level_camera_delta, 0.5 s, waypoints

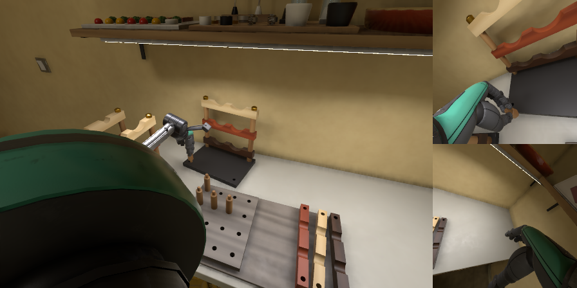R 429 194 93, 0 100 0, 82 0 57, 96, tips 15 -12 123, 21 106 124, 4 106 125, -13 107 122, -28 104 102. L -120 503 712, 1 100 3, -3 3 -100, 5, tips 16 -34 124, 24 -54 126, 6 -55 125, -10 -42 59, -22 -40 54. Base. Head 56 33. Camera 617, -1 55 84, 100 1 0

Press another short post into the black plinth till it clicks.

R500500500 L484528552501479501495t501495499i500502499m500501500r500500500l500500500 B500500500
